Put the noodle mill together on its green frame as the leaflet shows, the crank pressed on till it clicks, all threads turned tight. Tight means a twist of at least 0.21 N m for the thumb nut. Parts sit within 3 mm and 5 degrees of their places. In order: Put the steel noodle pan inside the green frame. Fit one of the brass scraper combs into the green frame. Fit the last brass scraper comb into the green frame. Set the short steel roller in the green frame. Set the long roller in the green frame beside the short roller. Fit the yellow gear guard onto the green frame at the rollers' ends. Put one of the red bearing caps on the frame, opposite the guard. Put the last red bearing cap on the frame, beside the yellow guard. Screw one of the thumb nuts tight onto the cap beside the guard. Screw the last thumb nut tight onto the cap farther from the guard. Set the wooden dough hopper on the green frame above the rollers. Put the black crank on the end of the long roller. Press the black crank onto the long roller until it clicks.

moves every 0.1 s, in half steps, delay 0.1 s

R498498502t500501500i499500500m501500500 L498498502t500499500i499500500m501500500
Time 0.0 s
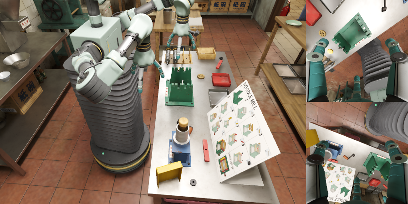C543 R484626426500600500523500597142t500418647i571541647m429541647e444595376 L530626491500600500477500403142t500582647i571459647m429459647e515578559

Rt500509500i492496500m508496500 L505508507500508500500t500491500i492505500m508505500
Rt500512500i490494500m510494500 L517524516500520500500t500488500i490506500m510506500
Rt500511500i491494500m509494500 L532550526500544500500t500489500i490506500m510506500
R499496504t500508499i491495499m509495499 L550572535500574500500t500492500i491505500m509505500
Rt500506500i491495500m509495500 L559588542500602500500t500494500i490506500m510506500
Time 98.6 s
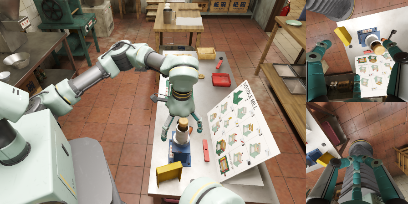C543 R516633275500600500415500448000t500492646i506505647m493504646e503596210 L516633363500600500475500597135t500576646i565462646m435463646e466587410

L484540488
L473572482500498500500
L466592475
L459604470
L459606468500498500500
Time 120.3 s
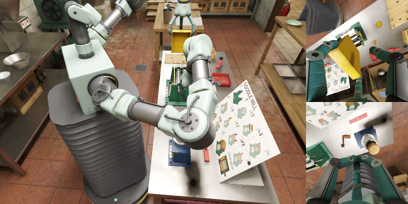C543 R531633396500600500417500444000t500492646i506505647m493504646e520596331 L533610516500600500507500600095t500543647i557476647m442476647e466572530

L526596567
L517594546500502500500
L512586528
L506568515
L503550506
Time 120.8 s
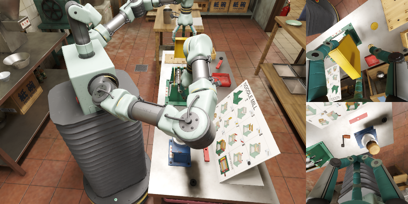C543 R531633397500600500417500444000t500492646i506505647m493504646e520596330 L539630531500600500508500600095t500543647i557476647m442476647e469583535

L500530502
hold
hold
hold
hold
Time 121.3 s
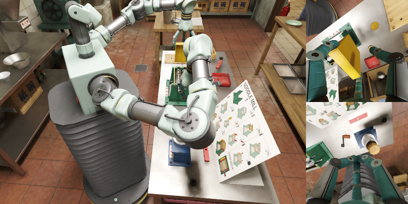C543 R531633397500600500417500444000t500492646i506505647m493504646e520596330 L540637532500600500508500600095t500543647i557476647m442476647e470588537

hold
hold
hold
hold
hold
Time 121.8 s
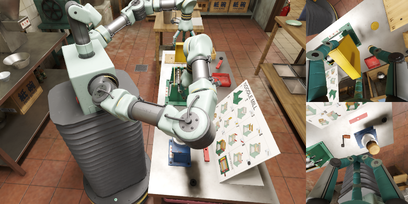C543 R531633397500600500417500444000t500492646i506505647m493504646e520596330 L540637532500600500508500600095t500543647i557476647m442476647e470588537

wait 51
Ri496498498
hold
hold
hold
hold
L491512507498500498500
L488532514494498499500
L488558514
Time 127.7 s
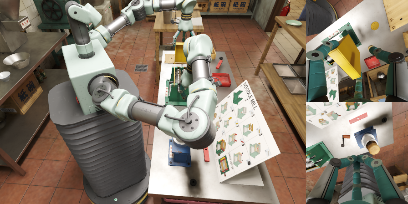C543 R531633396500600500417500444000t500492646i506505647m493504646e520596330 L540638532500600500508500600095t500543647i557476647m442476647e470588537

L491578509
L494590501
L495596497
L495596495
L495596495
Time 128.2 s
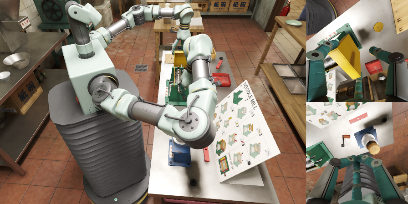C543 R531633397500600500417500444000t500492646i506505647m493504646e520596331 L539654534500600497507503600095t500543647i557476647m442476647e469597542

L495586497
L495574497
L496548499
hold
hold
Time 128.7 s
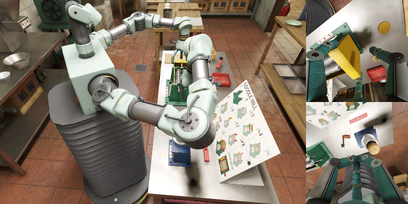C543 R531633397500600500417500444000t500492646i506505647m493504646e520596330 L539669533500600497507503600095t500543647i557476647m442476647e469607545

hold
hold
hold
Ri495498498 L496498501
hold
hold
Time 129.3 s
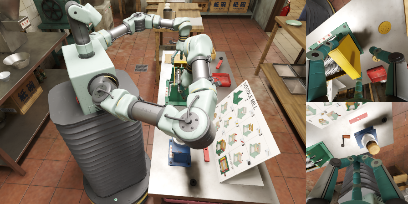C543 R531633397500600500417500444000t500492646i506505647m493504646e520596330 L539670533500600497507503600095t500543647i557476647m442476647e469608545

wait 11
Ri496498497
L496502501
L496506501
L496510501
L496512501498500500500
L496512501
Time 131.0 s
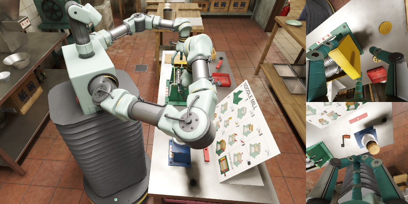C543 R531633397500600500417500444000t500492646i506505646m493504646e520596330 L539671533500600497507503600095t500543647i557476647m442476647e469609545

L496512501
L496512501
L496512501
L496510501
hold
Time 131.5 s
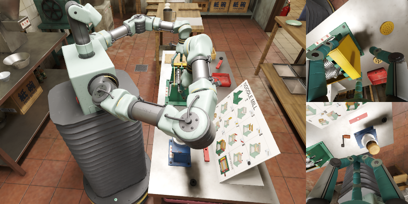C543 R531633397500600500417500444000t500492646i506505646m493504646e520596330 L539675533500600497507503600095t500543647i557476647m442476647e469611545

hold
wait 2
Lt500501500i480508500m520508500
L496496503t500509501i488503501m512503501
L497496505t500522501i501495501m500496501
L497496509t500528500i509489500m493490500
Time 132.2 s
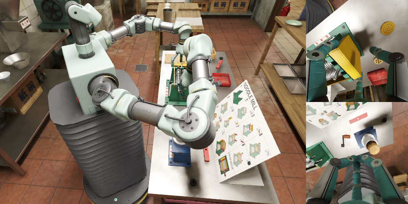C543 R531633397500600500417500444000t500492646i506505646m493504646e520596330 L539675533500600497507503600096t500545647i557478647m442477647e469611545

L497496509t500521499i510489499m492490499
Ri495498498 L497498509i506488498m495488498
L497500507i501494499m499493499
L497500507m501497500
Li499500500
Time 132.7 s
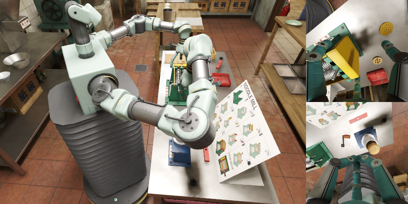C543 R531633397500600500417500444000t500492646i506505647m493504646e520596330 L539675534500600497507503600133t500573647i565463647m436463646e469611545

hold
hold
hold
hold
hold
